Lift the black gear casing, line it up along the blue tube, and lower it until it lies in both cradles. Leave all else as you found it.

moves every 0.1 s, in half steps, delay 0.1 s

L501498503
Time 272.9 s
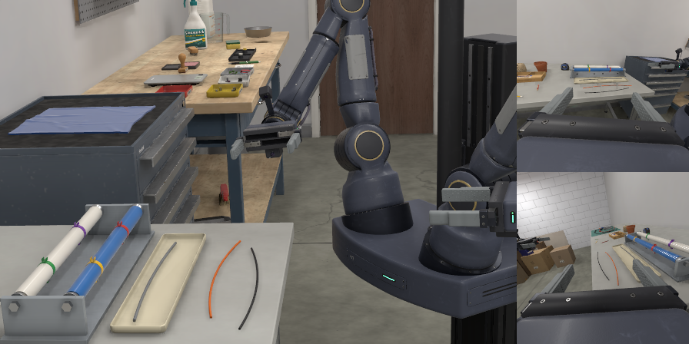C516 R495609677478507403403512522110e548545762 L562605565406507535535502594110e625554607

R499500493503500499500
R499500479506498501500
R498504452513496500500
R496508419522494500485 L500500500
R493510398530492499500
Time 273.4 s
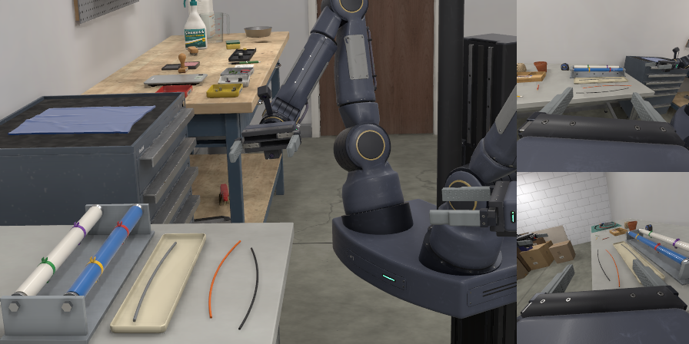C516 R494610670480514403403510521103e547545762 L562605565406507535535502594110e625554607

R494510392530492499487
R493512394530492499500
R495516394531492500487
R494518401530492499500 L501498503
R495516408527494500500e440506432
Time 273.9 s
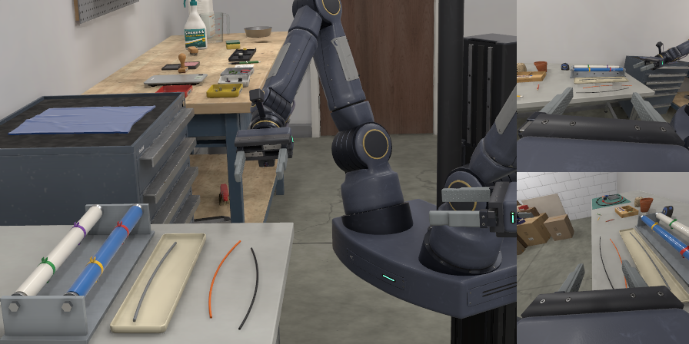C516 R493614642488539409401505516070e530546755 L562605565406507535535502594110e625554607

R493516416525494499488e466498416
R494520410527494500500e491492390
R493528407527494500488e510494370
R495536403529494501500e522502359
R494542405531494500488e524514355
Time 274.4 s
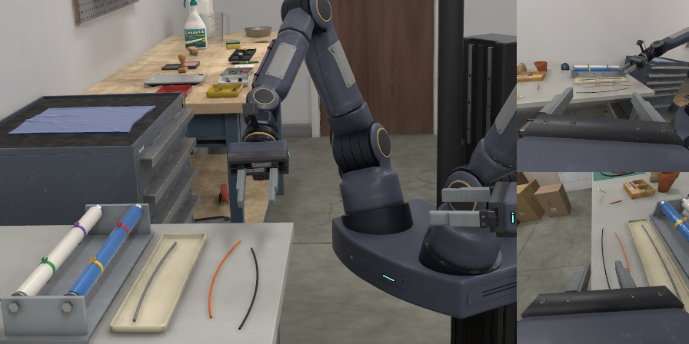C516 R492620618493559420401503511046e523546731 L562605565406507534535502594110e625554607

R494552410531494500500e522528359
R495556421527494500500e515538373
R497548445521494499500
R498532468513496500500
R499514488
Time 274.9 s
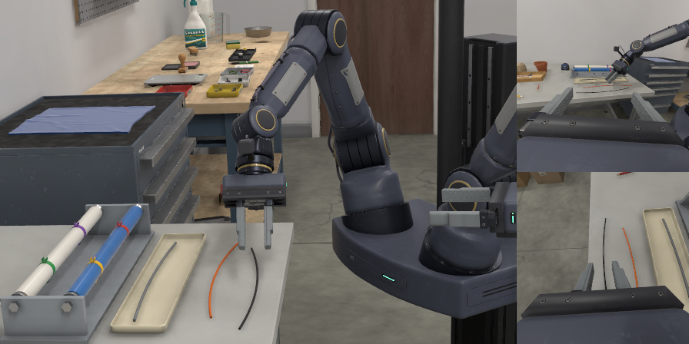C516 R491633598497577436400500505033e528552698 L562605565406507535535502594110e625554607

R501504498
R499498502
R501498503500500500500
hold
R501498503
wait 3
R500496504
hold
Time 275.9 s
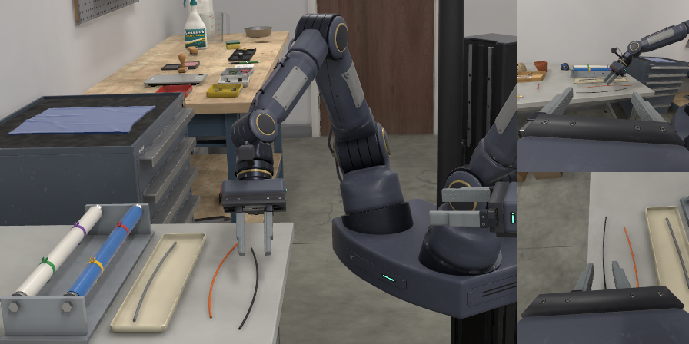C516 R491634597497578437400500505033e529554695 L562605565406507535535502594110e625554607

hold
hold
R501510503500500500495
R501524503500500500491
R503540504
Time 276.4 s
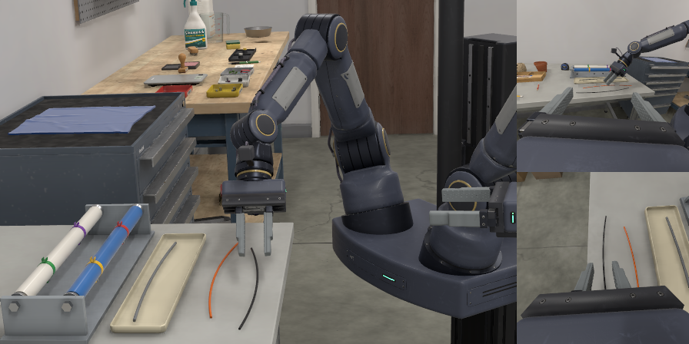C516 R491635597497578437400500505033e528554695 L562605565406507535535502594110e625554607

R504550502500500500488
R504546502
R501538503
R501524503
R501514503
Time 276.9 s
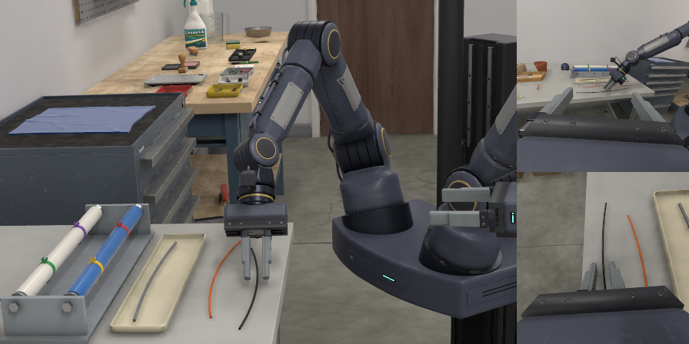C516 R491646597497578437400500505021e525557692 L562605565406507535535502594110e625554607

R501504503
R501500503
hold
R501498503498500499478
hold
hold
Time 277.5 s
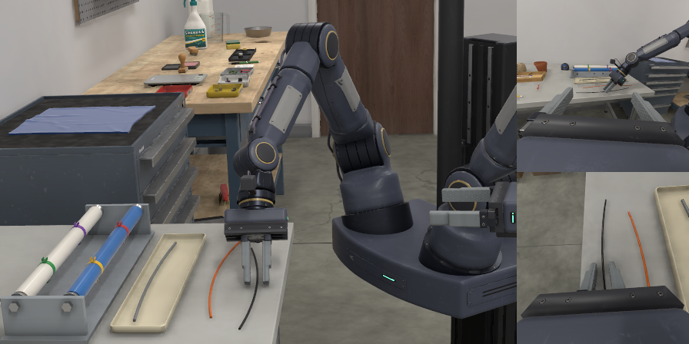C516 R491648597497578437400500505021e523558692 L562605565406507535535502594110e625554607

hold
hold
hold
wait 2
R501484503
R499466502
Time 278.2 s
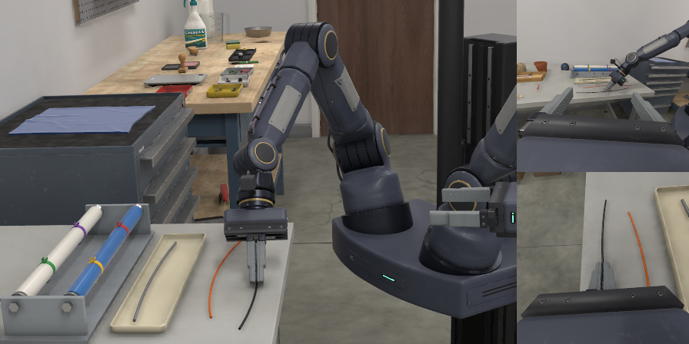C516 R491648597497578437400500505002e523558692 L562605565406507535535502594110e625554607

R499434502
R496410503
R487396504
R473396509
R451416513500502500500
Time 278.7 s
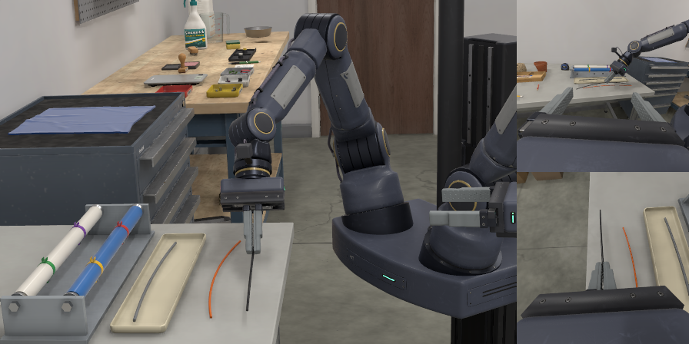C516 R490631598497577437400500505002e529553696 L562605565406507535535502594110e625554607

R428430517
R410458522500504500500
R402474525
R398490524500504500500
R399498523500504500500
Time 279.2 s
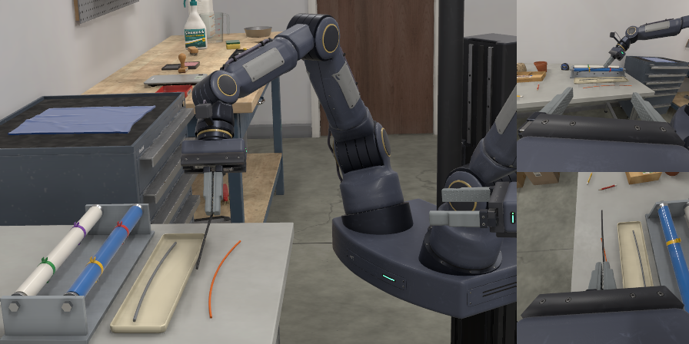C516 R471616601496578437400500507002e523555697 L562605565406507535535502594110e625554607

R397508522
R397514522499504502500
R397520522
R400522521
R412524518
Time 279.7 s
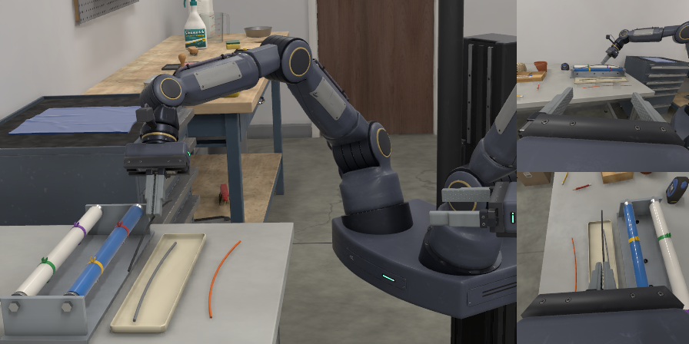C516 R445618606494578438400500510002e507566694 L562605565406507535535502594110e625554607

R426522514
R441520510
R455516509
R470512507
R484506505
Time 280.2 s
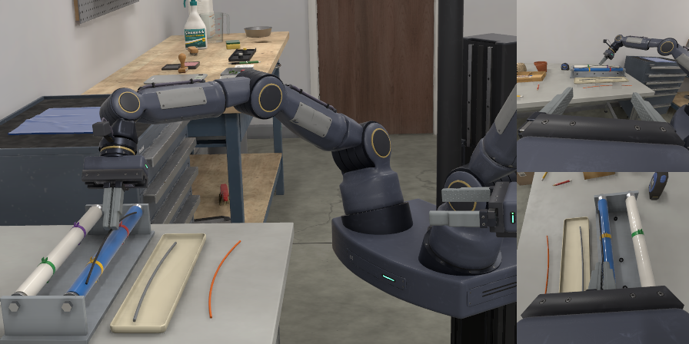C516 R426624609494578438400500510002e494583691 L562605565406507535535502594110e625554607

R494502504
hold
R501500503
hold
hold
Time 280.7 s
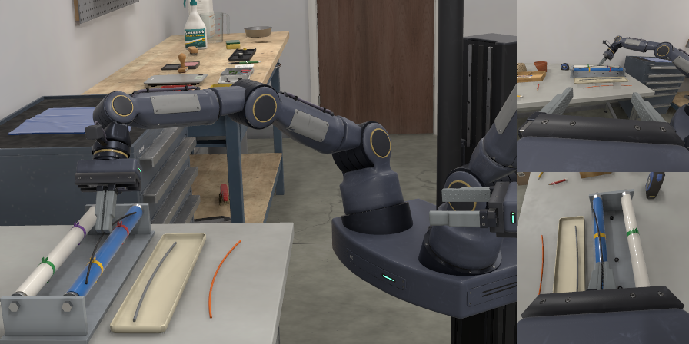C516 R424625609494578438400500510002e492587690 L562605565406507535535502594110e625554607

R501500503
R498502504
R498506504
R499510502
R502510501
R502510501
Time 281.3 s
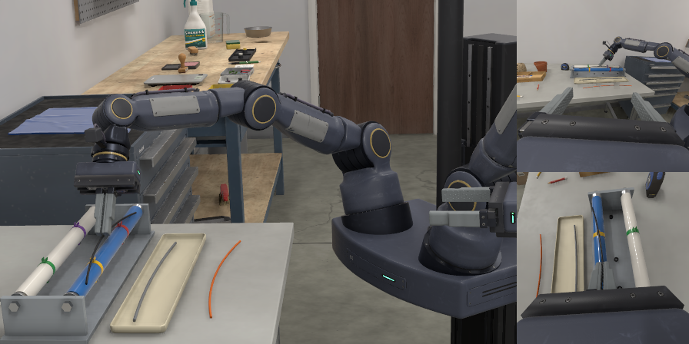C516 R423626609494578437400500510002e491587690 L562605565406507535535502594110e625554607

R503506504
R503504504
hold
R501500503
R501500503
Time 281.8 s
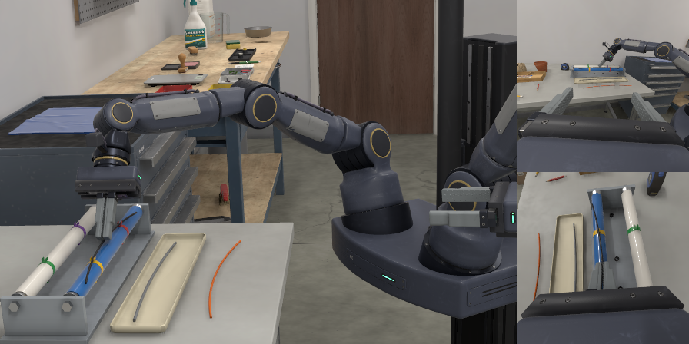C516 R424628609494578437400500510002e492587690 L562605565406507535535502594110e625554607

hold
hold
hold
R501498503498502499520
hold
R503498504500500500500
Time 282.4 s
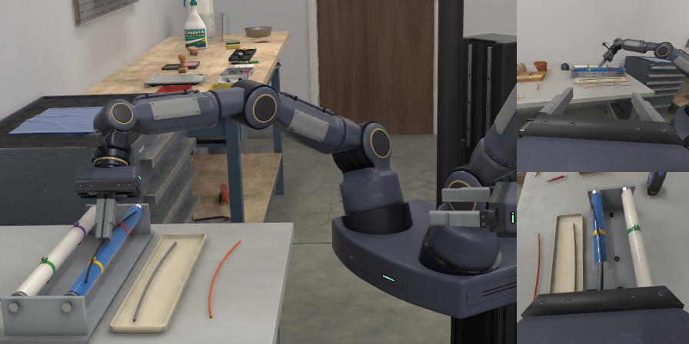C516 R423628609494578437401500510002e492587690 L562605565406507535535502594110e625554607

hold
hold
hold
R500494504500500500508
R503482508
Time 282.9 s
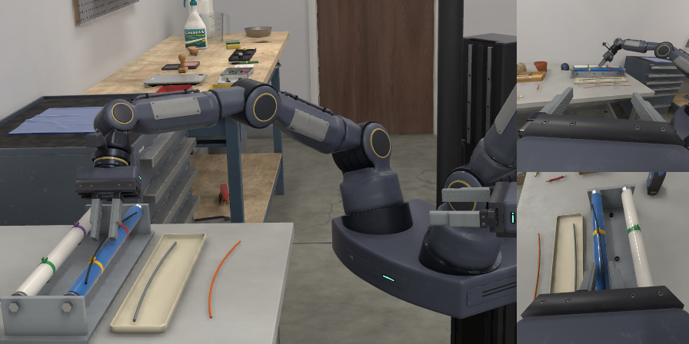C516 R424628609494578437401500510022e492586691 L562605565406507535535502594110e625554607

R508464515500500500508
R524436528
R538418540500500500509
R553414547
R554426548500500500508
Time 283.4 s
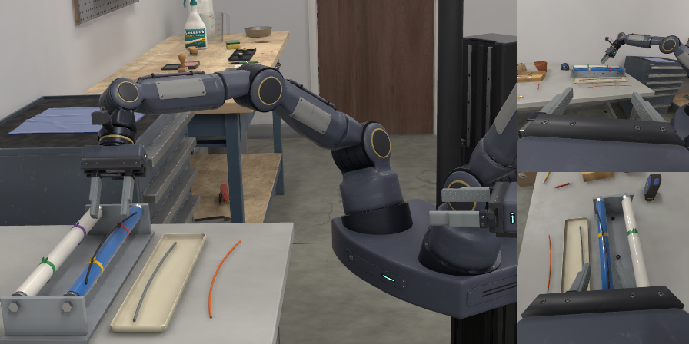C516 R428617614494578437401500510047e496576695 L562605565406507535535502594110e625554607

R547444540
R533466528
R516486513
hold
hold
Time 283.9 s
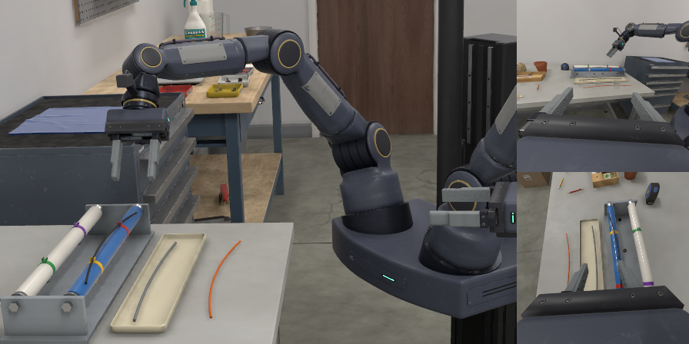C516 R437605622493578437401500511055e506562703 L562605565406507535535502594110e625554607

R501498503
hold
hold
hold
hold
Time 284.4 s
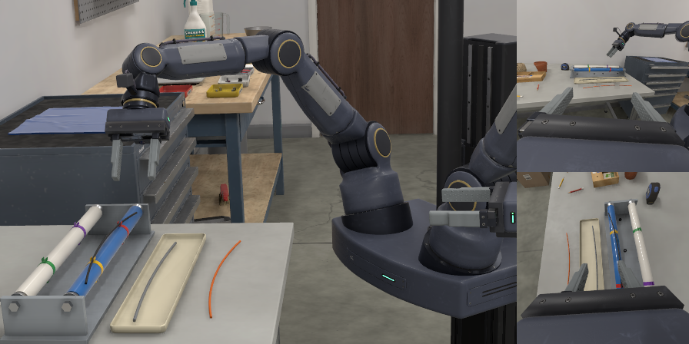C516 R437605622493578437401500510055e505562703 L562605565406507535535502594110e625554607

hold
hold
hold
hold
hold
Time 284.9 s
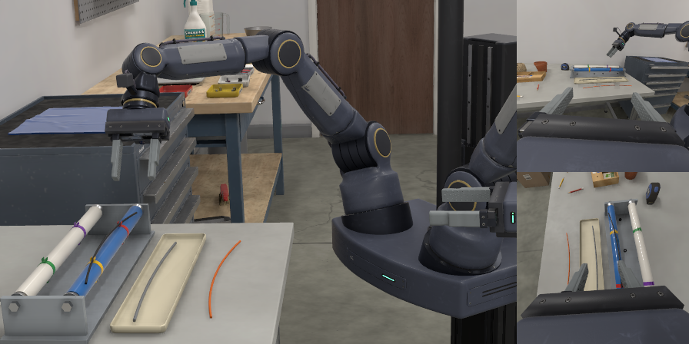C516 R437605622494578437401500510055e505562703 L562605565406507535535502594110e625554607

done
